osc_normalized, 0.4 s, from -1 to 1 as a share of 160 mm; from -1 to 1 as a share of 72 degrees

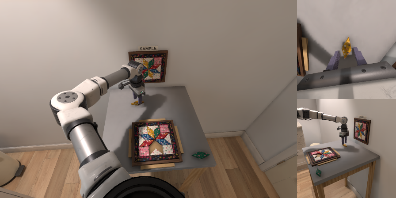R 836 16 38, 0 0 -100, 86 50 0, 44. Base. Head -4 46. Camera 251 -6 642, 70 -5 -72, -8 -100 0

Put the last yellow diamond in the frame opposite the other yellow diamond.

[0.006, 0.000, -0.060, 0.006, 0.001, -0.006, 0.20, 0.000, 0.000, 0.000, 0.000, 0.000]
